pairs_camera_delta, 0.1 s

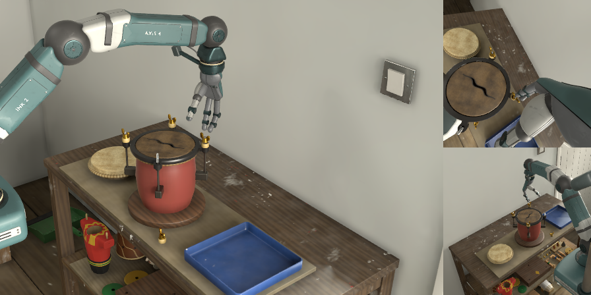R -58 -68 1669, -32 94 -8, 40 21 89, 91, tips 15 -6 124, 23 100 126, 7 101 125. Base. Camera 1029, 2 -88 -47

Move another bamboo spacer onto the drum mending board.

position x=+0 y=-4 z=+1 rotation rx=+1.0 ry=+3.3 rz=-0.8 grip=-21 thumb thumb_x=+0 thumb_y=+11 thumb_z=+0 index index_x=+0 index_y=-8 index_z=-1 middle middle_x=+0 middle_y=-12 middle_z=+0 | base forward=+0 left=+0 turn_left=+0.0
